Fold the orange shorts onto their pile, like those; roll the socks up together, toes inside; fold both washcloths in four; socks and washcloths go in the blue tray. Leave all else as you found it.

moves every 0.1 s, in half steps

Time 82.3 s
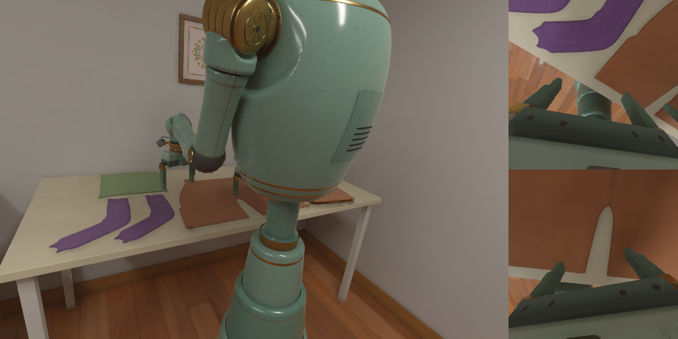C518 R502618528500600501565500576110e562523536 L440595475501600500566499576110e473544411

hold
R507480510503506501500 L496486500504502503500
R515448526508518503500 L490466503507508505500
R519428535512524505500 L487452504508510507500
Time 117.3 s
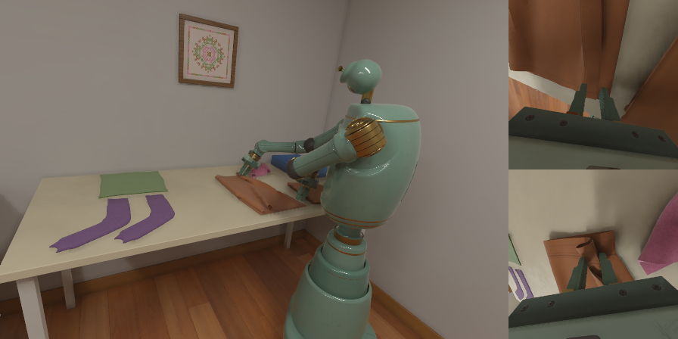C518 R498633623453588492575545549024e595574618 L576633550473594478584534543024e553576500

R524502513515506472500 L520504513516500483500
R524498513515506472500 L519500511517500485500
R521496510514504475500 L518496509515500486500
R519496511513504476500 L517496507514500484500
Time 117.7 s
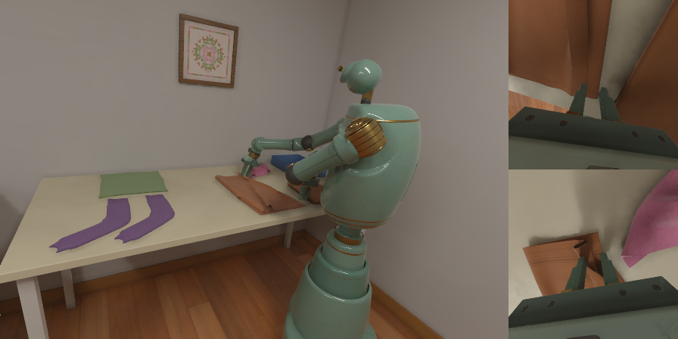C518 R502633626469595503583526550027e590570617 L579633553484598488587520546024e552580495

R519484506511504477509 L502484508514500484511
R515462499510504479500 L473462509512500488500
R510446493510504484509 L452444510508500489519e463484485
R510440493510504484500 L447440510505500488500e464480486
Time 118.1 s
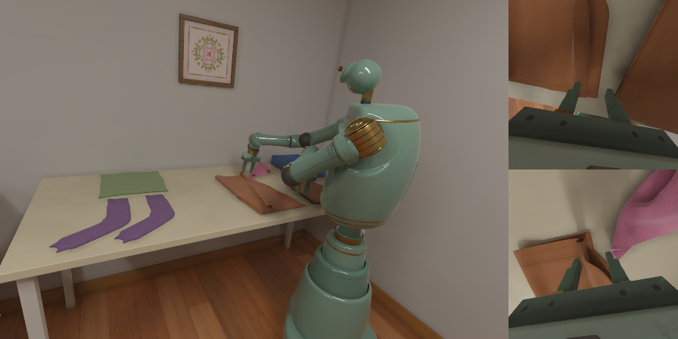C518 R506626626485598512587507548045e586567617 L575626555496600498588505547045e547579491

R513440489505502487500 L448446508505500491500
R514442482497500490500 L452452501
R518446478495500494500 L454456498
R517446476493500495500 L456458497
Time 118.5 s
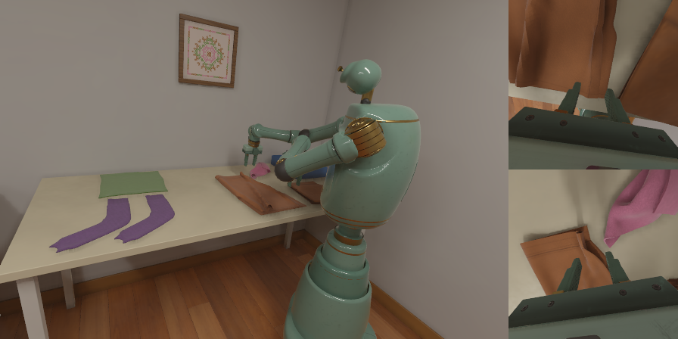C518 R509614623493599513588500547045e585562619 L564615556500600501588500547045e539573489

R517446476491500495500 L455458495
R516446474491500495500 L455458495
R514458480 L465468497e482478495
R508478489 L484484499e496492500
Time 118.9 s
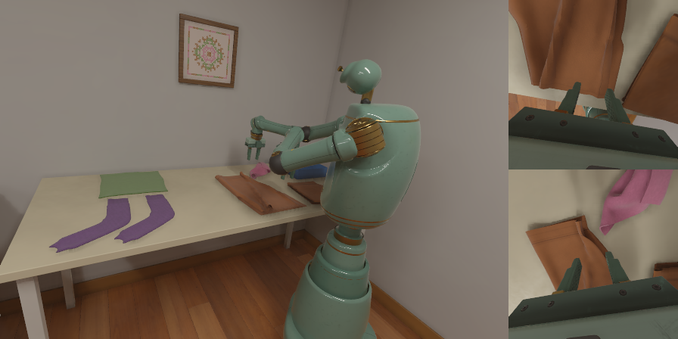C518 R512603619495600509588500547045e586558621 L555607555500600501588500547045e533567487

R503494496497500499500
hold
hold
B500501497
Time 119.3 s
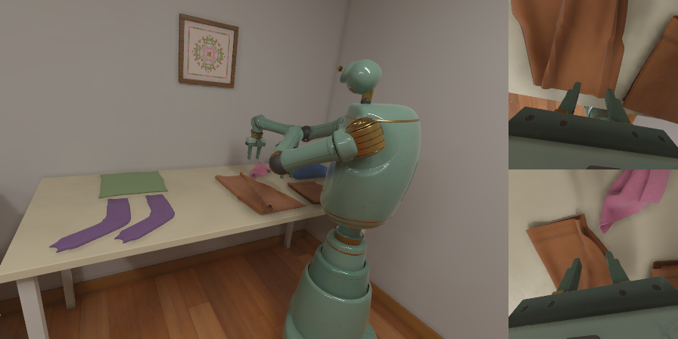C518 R512602618496600508588500547045e586558622 L555606555500600500588500547045e533567487

B501506489
B501513478
B502519466
B503525455
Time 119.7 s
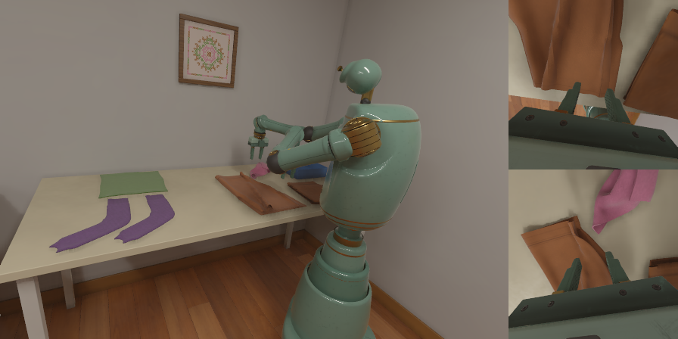C518 R516603620496600508590500543045e591558619 L556606555500600500590500543045e530567489

B504530446
B505535438
B506538431
B507541426
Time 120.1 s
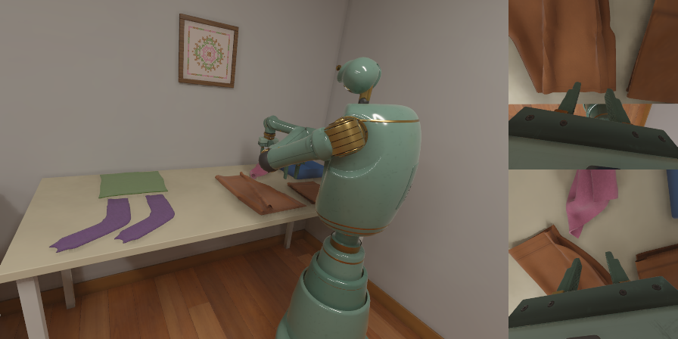C518 R531602625498600508596500527045e606558610 L559606554500600500596500527045e522567493

B507543423
B507543423
B507542425
B507541427
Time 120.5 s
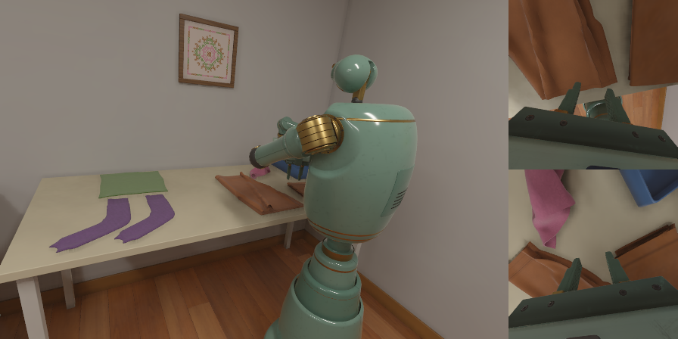C518 R555602627500600509600500501045e622558595 L563606551500600500600500501045e513567501

B506537433
B505533440
B504530447
B503524458
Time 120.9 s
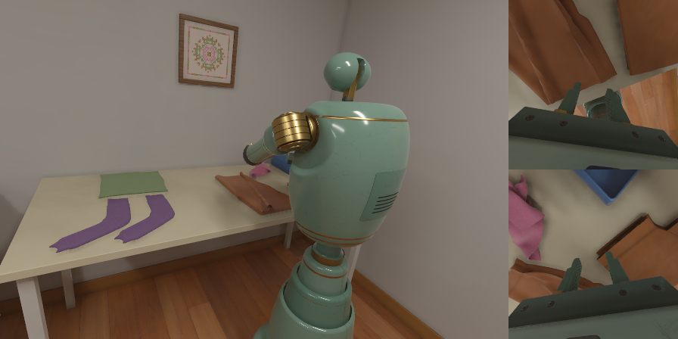C518 R572602624501600509598500482045e632558581 L566606548500600501598500482045e507567509

B502518468
B501511480
B500505491
hold
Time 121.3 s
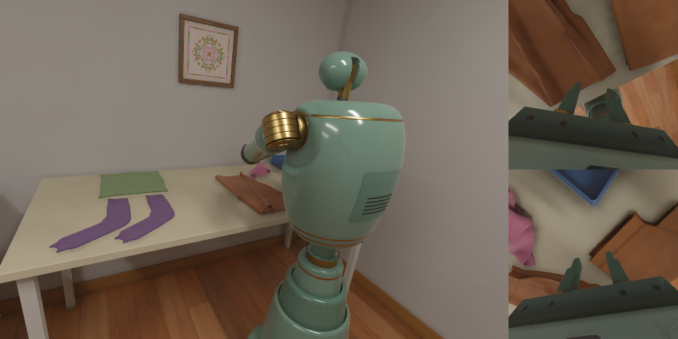C518 R578602623502600508597500476045e635558575 L567606547500600501597500476045e506567512

hold
hold
R497500486500486500500 L484500499
R497502475499472498500 L468500498500500500503
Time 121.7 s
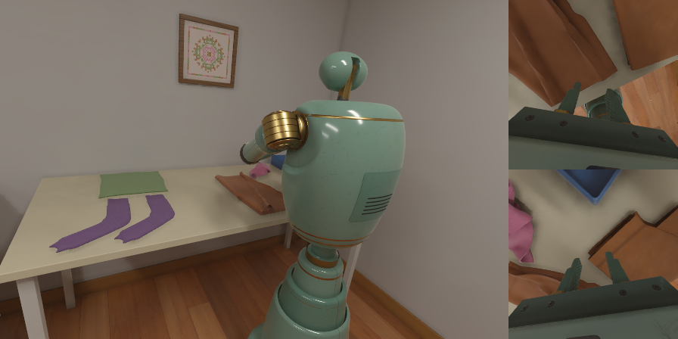C518 R577603621502600509599500483045e635558575 L565606547500600501597500476045e504567511

R497504470497466499500 L461500497
R494504470497466499500 L461502497500502500500
R494504470497468499500 L461502497
R495504471497468499500 L461502497
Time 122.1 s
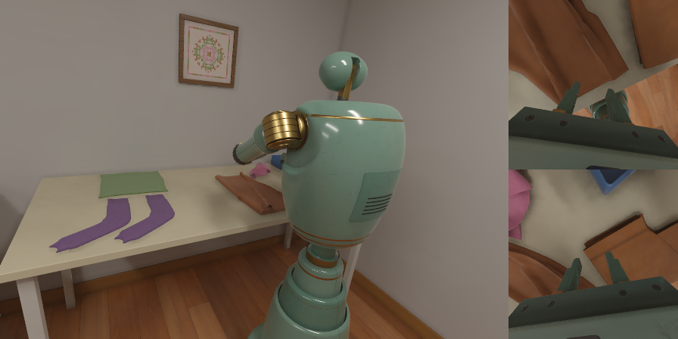C518 R576604614500600507600499508045e638560574 L556607547500600501597500475048e497567508

R495504471497466499500 L462500499e474506484
R496504469497466499500 L462500499500500500503e476508483
R496504469497466499500 L461502497e474504484
R495504471499468498497 L459502498e472502485
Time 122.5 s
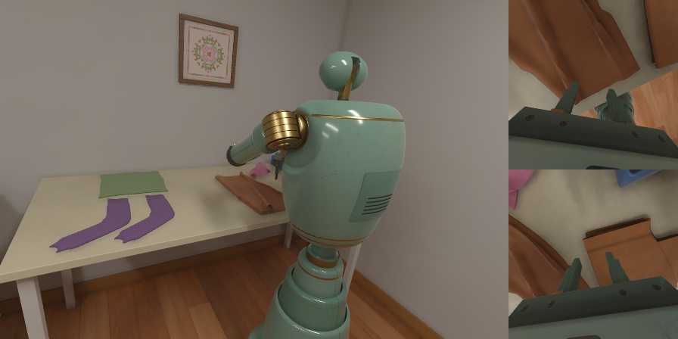C518 R575605608500600506594498534045e639562573 L547607547501600501597500475051e491568505

R495504471499468498500 L461500497500502500500e475502486
R496504469497466499500 L462502496e477502485
R496502469497466499500 L462502499e477502485
R495502471497468499500 L462500499499500503504e477502485
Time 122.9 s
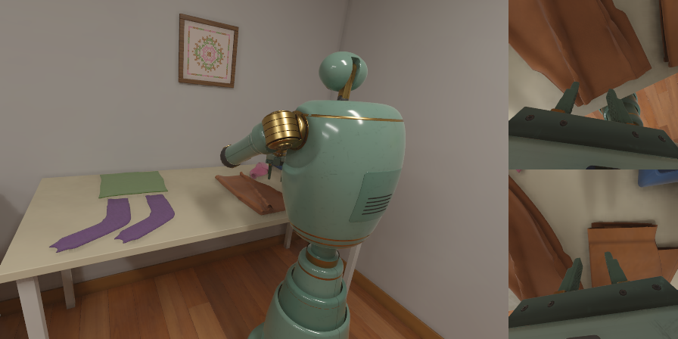C518 R574606602499600505584498554042e641564572 L540607546501600501597500474051e485569501

R495504471497468499500 L462502496
R495504471497468499500 L462502496500502500500
R497504470497468499500 L461500497
R496504469497466499500 L462500499
